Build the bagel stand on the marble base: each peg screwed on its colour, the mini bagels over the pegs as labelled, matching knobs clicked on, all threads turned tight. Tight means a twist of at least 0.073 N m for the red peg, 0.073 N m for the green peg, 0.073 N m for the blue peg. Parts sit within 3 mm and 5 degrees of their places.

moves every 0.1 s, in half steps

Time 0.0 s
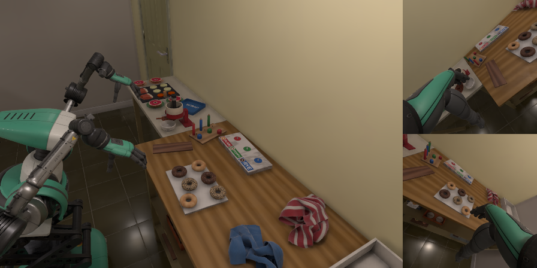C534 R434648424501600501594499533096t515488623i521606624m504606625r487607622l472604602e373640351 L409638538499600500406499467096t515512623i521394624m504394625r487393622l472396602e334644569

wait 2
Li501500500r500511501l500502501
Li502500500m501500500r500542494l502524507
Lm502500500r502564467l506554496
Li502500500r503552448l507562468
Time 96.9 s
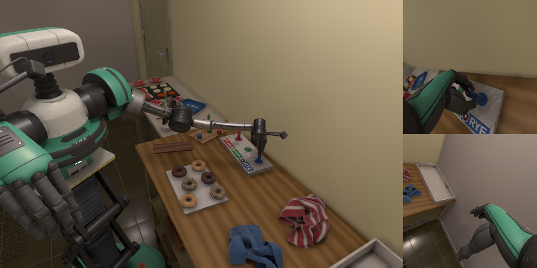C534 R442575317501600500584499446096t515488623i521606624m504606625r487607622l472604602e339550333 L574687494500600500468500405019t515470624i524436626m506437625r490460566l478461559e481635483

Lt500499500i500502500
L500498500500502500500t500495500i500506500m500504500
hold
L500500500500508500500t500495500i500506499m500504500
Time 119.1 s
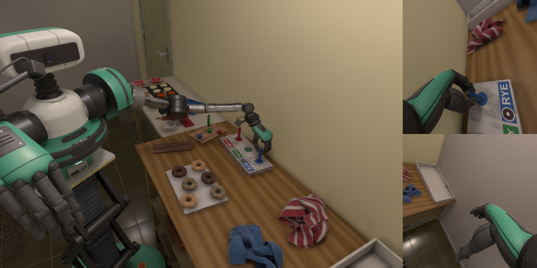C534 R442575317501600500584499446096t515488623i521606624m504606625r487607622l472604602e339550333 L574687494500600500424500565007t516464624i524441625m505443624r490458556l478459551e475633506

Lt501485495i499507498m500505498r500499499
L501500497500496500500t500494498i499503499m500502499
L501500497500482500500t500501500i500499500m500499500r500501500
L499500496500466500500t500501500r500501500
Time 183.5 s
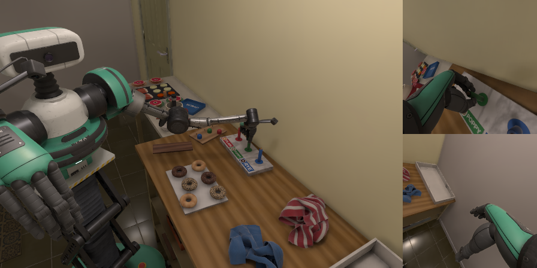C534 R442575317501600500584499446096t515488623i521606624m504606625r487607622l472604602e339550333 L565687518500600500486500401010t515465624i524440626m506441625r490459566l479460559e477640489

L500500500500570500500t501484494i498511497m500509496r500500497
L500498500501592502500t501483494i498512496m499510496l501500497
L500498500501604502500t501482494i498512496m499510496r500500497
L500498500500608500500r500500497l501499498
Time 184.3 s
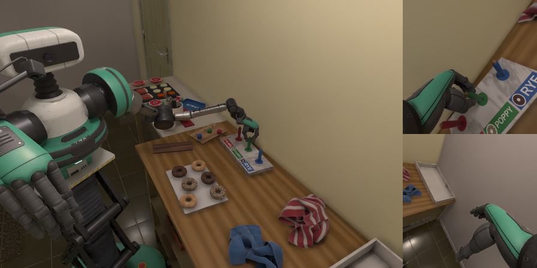C534 R442575317501600500584499446096t515488623i521606624m504606625r487607622l472604602e339550333 L565687518499600501400499503007t515464624i524443625m506442625r490460559l479460554e458649512

L500500500498604501500e533456516
L500500500498598501500
L500500500498584501500r499499498l500499498
L500500500500550500500
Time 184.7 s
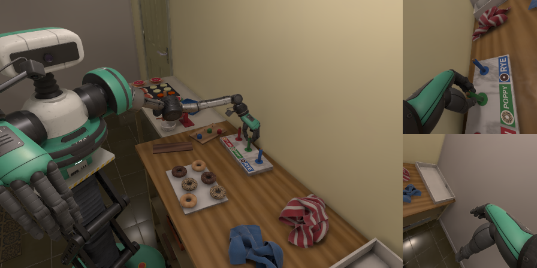C534 R442575317501600500584499446096t515488623i521606624m504606625r487607622l472604602e339550333 L565686518500600500422500562007t516465624i524443625m506443625r490458557l478459552e467638513

L499500498500520500500
Lr500498499
hold
Lt501487496i498506498m500506497r500499500
L499500498500498500500t500496499i500502499m500502499r500501500
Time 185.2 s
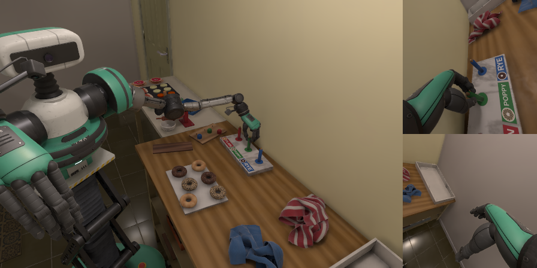C534 R442575317501600500584499446096t515488623i521606624m504606625r487607622l472604602e339550333 L565686518501600500424501566007t516465624i524443625m506443625r490457556l478458551e469636513

L499500498500494500500t500501500i500499500m500499500
L499500498500482500500t500501500i500499500m500499500
L499498498500462500500t500502500i500498500m500498500
L499498498500432500500t500502500i500497500m500497500
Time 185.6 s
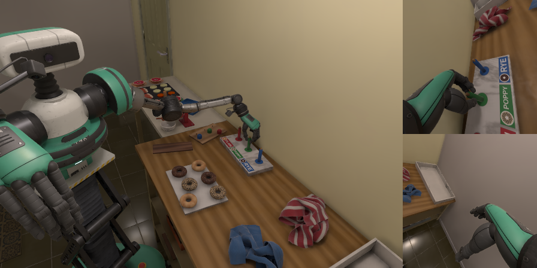C534 R442575317501600500584499446096t515488623i521606624m504606625r487607622l472604602e339550333 L565686518500600500416500554011t515468624i524441625m506441625r490458556l478458551e466640514

L499498498499406498500t501503500i500496500m500496500
L499498498499392498500e460552486
L499498498499386498500t500501500i500497500r500501502l500501501
L501498497501384497500m500499500r500502506l500501503
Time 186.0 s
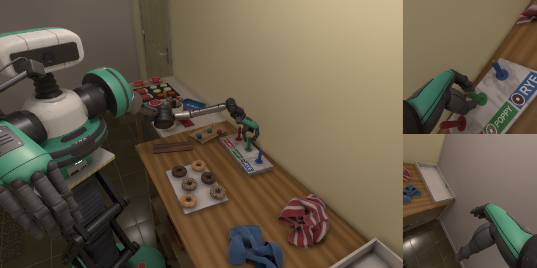C534 R442575317501600500584499446096t515488623i521606624m504606625r487607622l472604602e339550333 L565687518499600499401499483018t516470624i524438625m506437625r490458556l478459551e457650512

L503498497501384497500r500500505l501503504
L503500497501384497500r500501503l501501505
L502500499500386500500r500500502
L500498500501394502500r500500502l500501503
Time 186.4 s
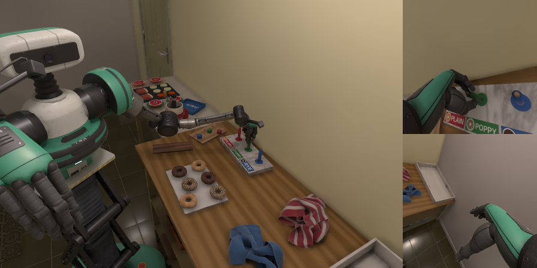C534 R442575317501600500584499446096t515488623i521606624m504606625r487607622l472604602e339550333 L565687518501600499446500416019t515470624i524436625m506437625r490460562l479461556e466650498

L500498500501402502500r500500502l500500502
L499498498503426501500r500500502l500500502
L497498499503462501500r500500502
Lr500500502l500500501
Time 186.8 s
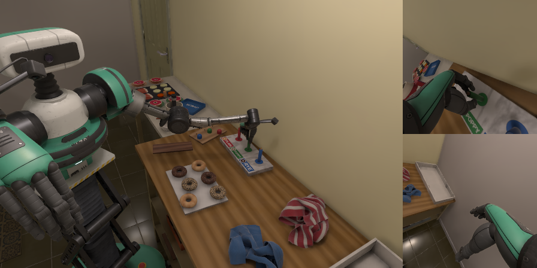C534 R442575317501600500584499446096t515488623i521606624m504606625r487607622l472604602e339550333 L565686518500600501495501400019t515470624i524436625m506437625r490459564l478461559e478639488

Lr500500502
hold
hold
Lt500498500i499503500m501503500
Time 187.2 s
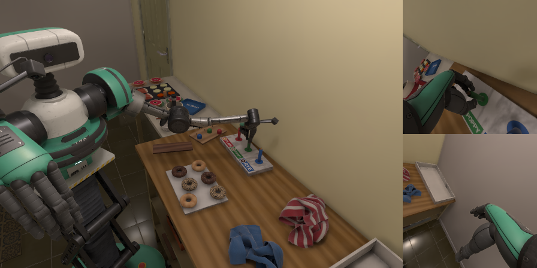C534 R442575317501600500584499446096t515488623i521606624m504606625r487607622l472604602e339550333 L565687518500600501495501400019t515470624i524436625m506437625r490460566l478461559e478639488

L502500499500502500500t500495500i499505500m501505500
hold
L500498500500508500500t500496500i500501500m500505500
L500498500500530500500t500497499i500502499m499502499
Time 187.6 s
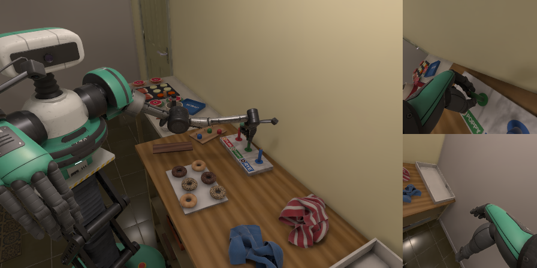C534 R442575317501600500584499446096t515488623i521606624m504606625r487607622l472604602e339550333 L565686518500600501490501400011t515466625i524439626m507441626r490459566l478461559e477639488

L500500500498556501500t501489496i499507498m499506497r500500498l501500499
L500500500498584501500t501485494i499509497m499507496r500500497l501499497
L500498500500602500500t501486495
L500498500500612500500m500507497r500500497
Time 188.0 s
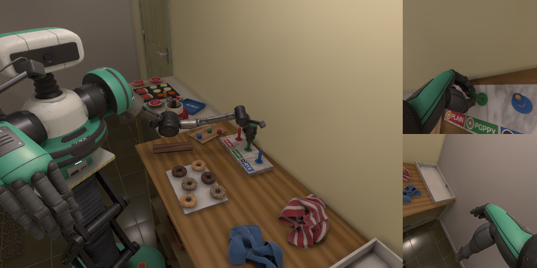C534 R442575317501600500584499446096t515488623i521606624m504606625r487607622l472604602e339550333 L565687518500600500433500425007t516464623i524441625m506442625r490459563l479460556e465651498

L500498500501614502500t501485495i498509497m500508497r500500497l500500498
L500498500501616502500t501482493m500509496l500500498
L502498499500608500500t500480492i498511496m500509496r500500497l500500498
L501496497499568498500l500499498
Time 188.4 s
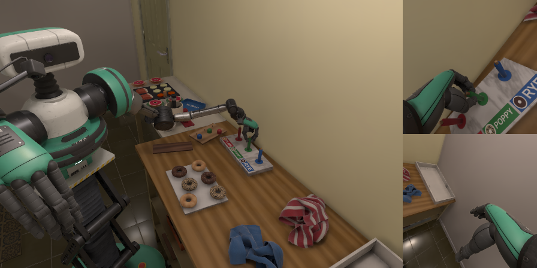C534 R442575318501600500584499446096t515488623i521606624m504606625r487607622l472604602e339550333 L565687519500600501400500494006t519464624i524441625m505444624r490460560l479460554e458650511

L501496497499526498500t497480492r500499497l500499498
Li497511496l500499498
hold
L503496495498504501500t495480492r499499498l500499498
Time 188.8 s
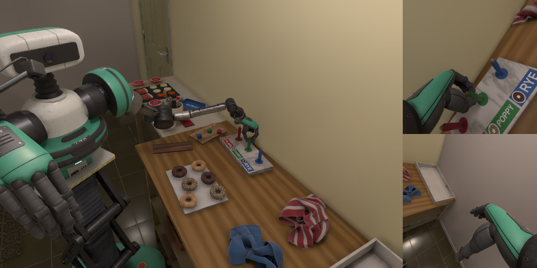C534 R442575317501600500584499446096t515488623i521606624m504606625r487607622l472604602e339550333 L565687519501600501400501499006t519464624i524441625m505444624r490459558l478459552e457650513

L503496495498522501500
L501498497499544503500t495479491
L501498497501554502500t494479491i498512495r500499499
L501498496500554500500
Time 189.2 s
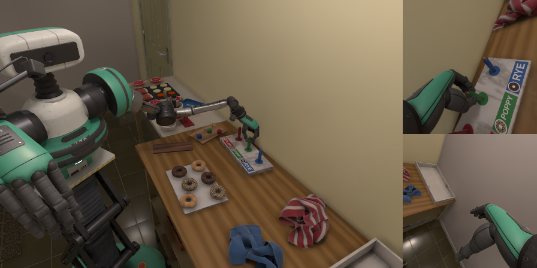C534 R442575318501600500584499446096t515488623i521606624m504606625r487607622l472604602e339550333 L565687519500600501404500529005t520463623i524441625m505445624r490458556l478458551e460646514

L501498496498536501500
Lt492480491m501505497r500499500
hold
L500496494500500500500t490480491
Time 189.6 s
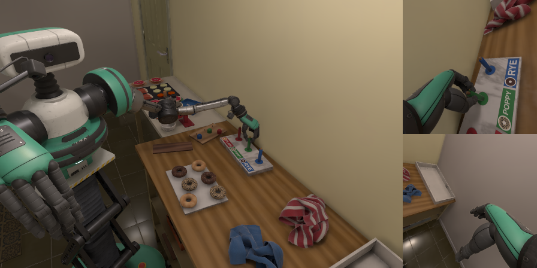C534 R442575318501600500584499446096t515488623i521606624m504606625r487607622l472604602e339550333 L565687519501600500408501540005t520463623i525441625m506446624r490457556l478458551e462643515

hold
hold
Lt504487496i497511497m500503499
L496492495t506500501i499502500m500501500
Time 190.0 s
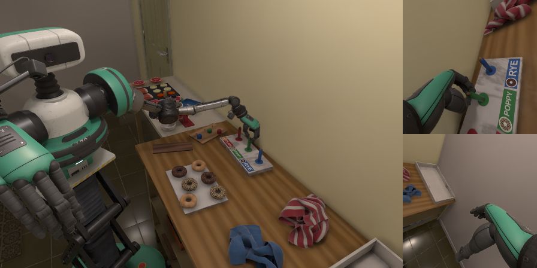C534 R442575318501600500584499446096t515488623i521606624m504606625r487607622l472604602e339550333 L566686519501600500408501540000t505458620i524443625m506446624r490457556l478458551e462643515

L496474495t506505502i501498500m500499500
L493456492t505505502i501497500m500499500
L473444482t505504501i501497500m500498500
L448446471501498502500t502503500i500496500m500498500
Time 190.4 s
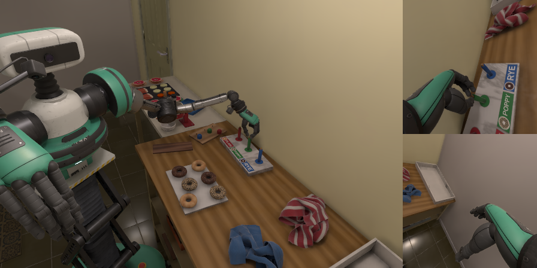C534 R442575317501600500584499446096t515488623i521606624m504606625r487607622l472604602e339550333 L564679517501600500408501540007t510463623i525440625m507443625r490457556l478458551e461643516

L423468458t502507501i500493500m500492500r500501502l500501501e436548511
L405494449499498503500t503513501i499489500m500485500r500500504l501503503
L396512448t503518502i499485501m500481501r500501504l500501504
L394516447499498503500t503520501i499483500m500481501r500503504l500501503
